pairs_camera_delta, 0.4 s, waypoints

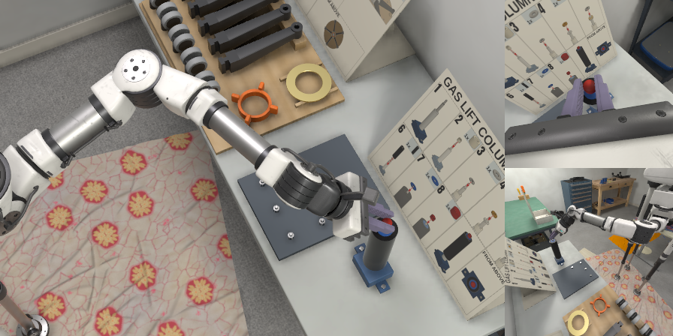R 248 99 1558, 76 31 57, -2 89 -45, 19. Base. Camera 1682, -1 -46 -89

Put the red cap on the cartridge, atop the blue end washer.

position x=+0 y=+2 z=+4 rotation rx=-0.2 ry=+0.1 rz=-0.4 grip=-19 | base forward=+0 left=+0 turn_left=+0.0
